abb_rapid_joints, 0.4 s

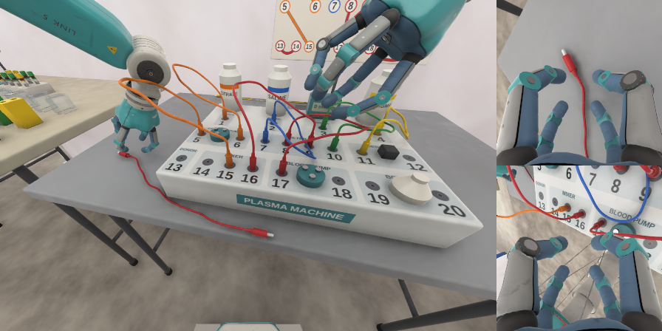R joints 109 61 -118 121 -48 23 0, 389 -104 974, 0 60 -80, -72 -55 -42, 39, tips 0 -26 123, 27 0 124, 0 26 123, -27 0 123. L joints 88 33 -115 74 -97 75 49, 526 298 811, 5 54 -84, 98 -21 -7, 44, tips 0 29 123, 29 0 123, 0 -29 123, -28 0 123. Torso joints 448. Base. Head 0 41. Camera 161 0 1049, 75 0 -66, 0 -100 0
T_ROB_R: MoveAbsJ [109.4,61.5,-117.7,120.6,-47.8,22.6,-0.3], vmax, fine, tool0;
T_ROB_R: g_MoveTo 39.4;
T_ROB_R: Set_thumb [0.0,-26.5,123.3];
T_ROB_R: Set_index [26.9,0.0,123.6];
T_ROB_R: Set_middle [0.0,26.3,123.2];
T_ROB_R: Set_ring [-26.7,0.0,123.1];
T_ROB_L: MoveAbsJ [87.8,33.2,-115.4,73.7,-96.6,75.5,48.9], vmax, fine, tool0;
T_ROB_L: g_MoveTo 43.9;
T_ROB_L: Set_thumb [0.0,28.5,123.0];
T_ROB_L: Set_index [28.7,0.0,123.4];
T_ROB_L: Set_middle [0.0,-28.8,122.9];
T_ROB_L: Set_ring [-28.4,0.0,122.9];
Set_torso [447.9];
Set_base [0.0,0.0,0.0];
Set_head [0.1,41.0];

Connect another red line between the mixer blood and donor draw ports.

T_ROB_R: g_MoveTo 39.6;
T_ROB_R: Set_thumb [0.0,-26.6,123.3];
T_ROB_R: Set_index [27.0,0.0,123.6];
T_ROB_R: Set_middle [0.0,26.4,123.2];
T_ROB_R: Set_ring [-26.8,0.0,123.1];
T_ROB_L: MoveAbsJ [88.8,30.8,-118.7,75.0,-100.2,76.9,37.0], vmax, fine, tool0;
T_ROB_L: g_MoveTo 44.0;
T_ROB_L: Set_thumb [0.0,28.6,123.0];
T_ROB_L: Set_index [28.8,0.0,123.4];
T_ROB_L: Set_middle [0.0,-28.9,122.8];
T_ROB_L: Set_ring [-28.6,0.0,122.9];
Set_base [-0.2,0.0,0.0];
